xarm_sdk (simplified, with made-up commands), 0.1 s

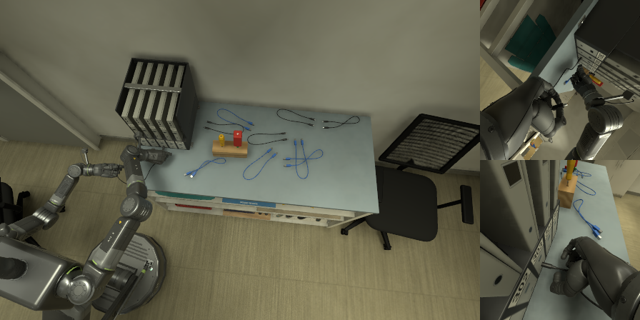R 717 -145 35, 43 19 -88, 16 -98 -13, 18, tips 17 24 107, 17 70 107, 6 43 75, -10 40 66, -22 39 59. L 550 0 101, 13 -86 49, -42 40 82, 0, tips 15 -35 106, 19 -55 107, 7 -45 63, -10 -43 56, -22 -42 51. Base. Camera 336 -721 1354, 34 11 -93, 32 -95 1
right.set_servo_cartesian([717.3, -145.0, 34.7, -171.6, -26.9, 5.7])
right.set_gripper_position(157)
right.move_thumb(17.2, 23.8, 106.6)
right.move_index(17.2, 69.7, 107.2)
right.move_middle(6.5, 43.3, 74.5)
right.move_ring(-10.1, 40.2, 65.9)
right.move_little(-21.6, 39.1, 59.3)
left.set_servo_cartesian([550.2, -0.3, 101.1, 58.9, -17.8, 19.0])
left.set_gripper_position(0)
left.move_thumb(15.5, -35.0, 105.8)
left.move_index(18.7, -55.4, 107.5)
left.move_middle(6.5, -44.6, 62.9)
left.move_ring(-10.3, -43.0, 55.5)
left.move_little(-22.0, -41.6, 50.6)
base.move(0.0, 0.0, 0.0)

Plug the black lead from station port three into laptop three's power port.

right.set_servo_cartesian([684.7, -155.3, 65.3, -173.3, -27.4, 12.4])
right.set_gripper_position(156)
right.move_thumb(17.1, 23.8, 106.6)
right.move_index(17.2, 69.7, 107.3)
right.move_middle(6.5, 43.3, 74.6)
right.move_ring(-10.1, 40.3, 65.5)
right.move_little(-21.0, 39.2, 58.9)
left.set_servo_cartesian([550.0, -0.4, 101.3, 58.9, -17.8, 19.0])
left.set_gripper_position(2)
left.move_thumb(15.9, -38.2, 104.5)
left.move_index(19.7, -49.5, 103.7)
left.move_middle(6.5, -44.6, 62.8)
left.move_ring(-10.4, -43.2, 55.1)
left.move_little(-21.6, -41.6, 50.7)
base.move(0.0, -0.1, 0.0)
